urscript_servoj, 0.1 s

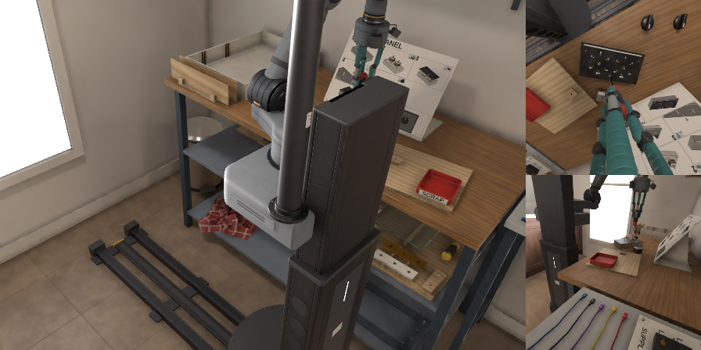R joints 21 75 24 82 -26 88 131, 170 -438 1089, 0 0 -100, 95 30 0, 31. Torso joints 790. Base. Camera -543 791 1745, 54 -59 -60, -72 -70 5
servoj([0.3579, 1.3103, 0.4232, 1.4298, -0.4469, 1.5292, 2.2898])
rq_move(194)
set_torso([0.790])
set_base([0.000, 0.000, 0.0000])

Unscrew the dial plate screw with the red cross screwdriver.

servoj([0.3507, 1.3195, 0.4296, 1.4389, -0.4393, 1.5095, 2.2962])
rq_move(253)
